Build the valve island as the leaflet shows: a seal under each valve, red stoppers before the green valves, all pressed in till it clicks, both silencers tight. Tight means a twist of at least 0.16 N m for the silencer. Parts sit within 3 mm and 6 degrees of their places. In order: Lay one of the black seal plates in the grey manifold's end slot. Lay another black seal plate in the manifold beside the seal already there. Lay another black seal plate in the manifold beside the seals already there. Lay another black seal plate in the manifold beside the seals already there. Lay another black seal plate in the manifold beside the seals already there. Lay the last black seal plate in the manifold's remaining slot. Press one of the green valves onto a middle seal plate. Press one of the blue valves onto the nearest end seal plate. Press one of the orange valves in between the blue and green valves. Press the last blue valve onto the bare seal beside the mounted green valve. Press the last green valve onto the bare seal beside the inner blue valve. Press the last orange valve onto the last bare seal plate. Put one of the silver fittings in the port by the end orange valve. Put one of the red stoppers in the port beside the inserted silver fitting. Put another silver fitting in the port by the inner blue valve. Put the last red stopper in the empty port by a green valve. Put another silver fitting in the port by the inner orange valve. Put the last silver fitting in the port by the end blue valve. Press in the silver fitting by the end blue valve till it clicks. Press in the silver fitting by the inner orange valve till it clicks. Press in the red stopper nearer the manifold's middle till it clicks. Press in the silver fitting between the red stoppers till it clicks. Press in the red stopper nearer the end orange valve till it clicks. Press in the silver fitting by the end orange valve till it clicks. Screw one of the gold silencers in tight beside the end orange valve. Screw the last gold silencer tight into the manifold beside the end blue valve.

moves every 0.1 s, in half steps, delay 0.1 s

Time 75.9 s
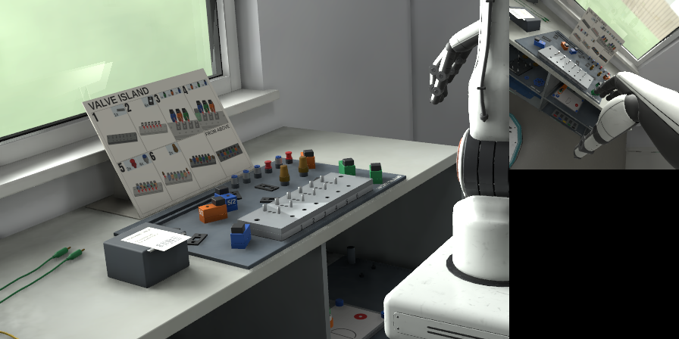C516 R607596689500600499418500557136t521485675i530648677m506649678r482650673l460647646e594507585

hold
R498500498i499500500m500498500
Ri497500500m500473498r500485502l500497502
Ri494500500m501437479r501441491l502469509
Ri493500499m502425446r502417458l509424494
R500498500m503449440r503434425l510416453
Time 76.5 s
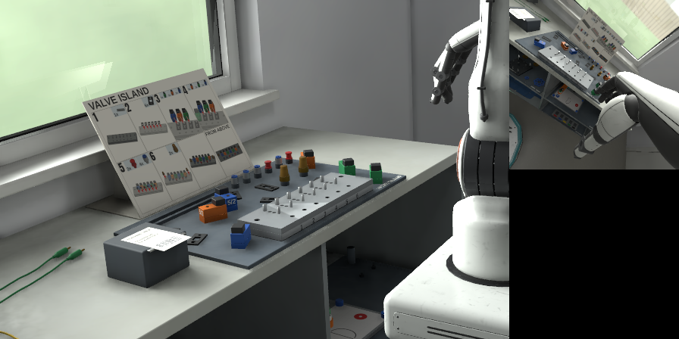C516 R607596689500600499418500557125t521485675i526649677m506613672r482622674l461636651e594507585

Rm502480460r501474440l505452435
Rm501496486r501495474l502489452
Rm500499492r501500497l500500485
Rm500500494r501500497l501500497
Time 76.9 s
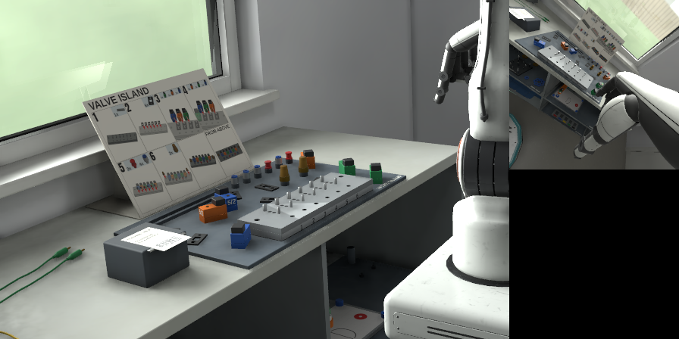C516 R607596689500600499418500557097t521484675i522643678m509562612r485557599l469555591e594507585

Rr501500497l501500497 B502496499
Rr500500497l500501496 B507487497
Rr500500497l500500498 B513475495
Rl500501499 B519463493
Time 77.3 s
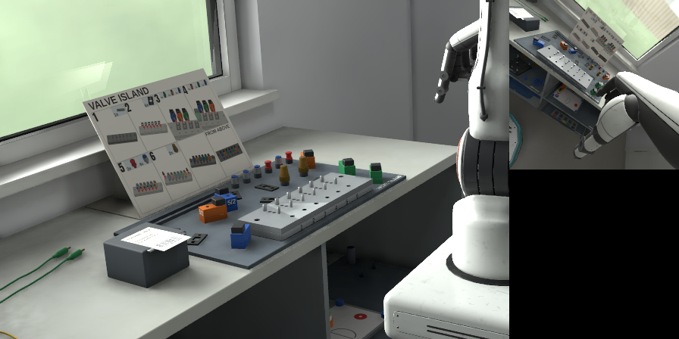C516 R608596691500600499418500557097t521484675i522643678m509562606r486557597l470555586e594507587

Rr500500498 B523454491
B526448489
B527446488
B527447488
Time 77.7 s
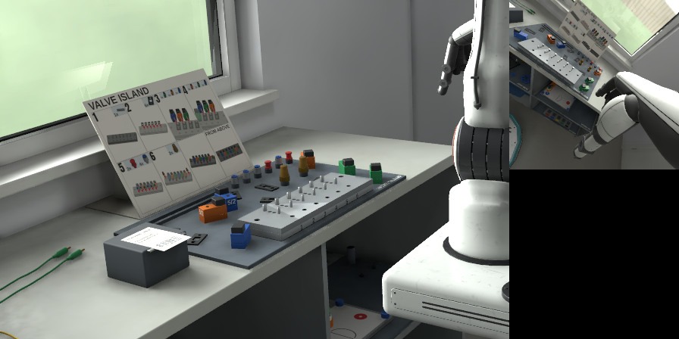C516 R614596712500600499420500559097t521484675i522643678m509562606r486557594l470556585e598507608

B525451490
B521458491
B516467493
B511479496
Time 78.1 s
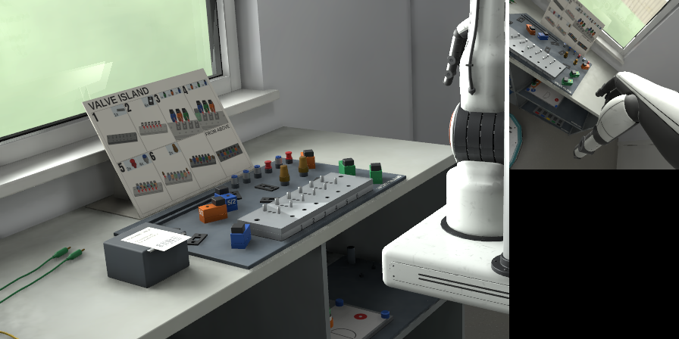C516 R622597736500600499421501562097t521484675i522643678m509562606r486557594l470556585e603507632

B505491498
hold
hold
hold
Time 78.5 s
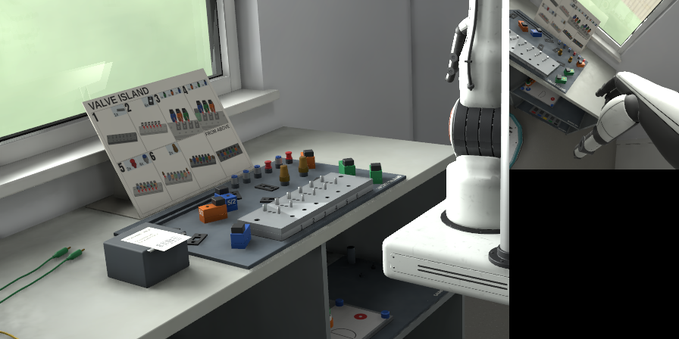C516 R624596741500600499422501562097t521484675i522643678m509562606r486557594l470556585e604507638

hold
hold
hold
hold
R500508498e500508500
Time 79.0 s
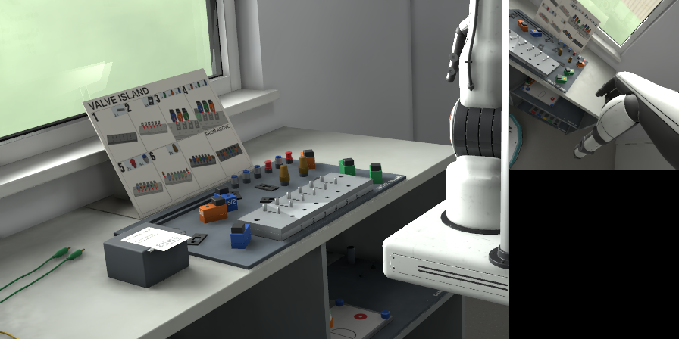C516 R624596741500600499422500563097t521484675i522643678m509562606r486557594l470556585e604507638

R500522498e500522500
R498536500e500536500
R498548500e500542502
R498550498e500542502
